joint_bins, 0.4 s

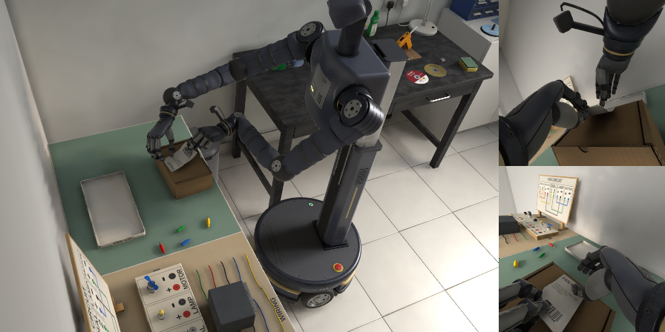R joints 53 20 -51 61 91 -47 -18, 662 -12 121, -11 54 -84, 78 57 26, 30, tips 15 24 125, 21 69 125, 4 70 125, -13 70 122, -28 72 109. L joints 38 -6 -78 73 -54 -105 100, 572 -25 127, 74 34 -58, -44 -41 -80, 0, tips 15 -41 123, 23 -50 125, 7 -52 124, -11 -43 56, -22 -41 51. Torso joints 732. Base. Camera 767 1248 1366, -22 -66 -71, -97 24 8

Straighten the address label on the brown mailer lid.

126 123 125 127 124 133 130 80 128 128 128 128 128 128 128 128 128 128 128 128 128 128 128 131 128 115 120 133 122 141 0 128 128 128 128 128 128 128 128 128 128 128 128 128 128 128 128 128 128 128
